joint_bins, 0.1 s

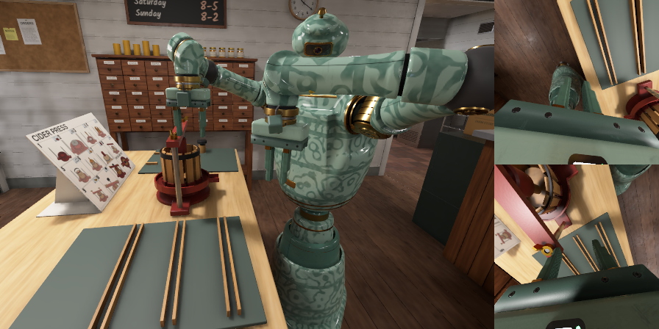R joints 120 13 -92 77 -112 120 -28, 515 -39 279, 0 0 -100, -79 62 0, 58. L joints 132 55 -110 119 -104 106 -121, 416 242 228, 1 0 -100, 53 -85 0, 22. Torso joints 296. Base. Camera 726 628 442, -48 -80 -36, -86 51 2

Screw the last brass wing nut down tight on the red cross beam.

129 125 124 118 129 128 110 134 128 128 128 128 128 128 128 51 128 128 128 128
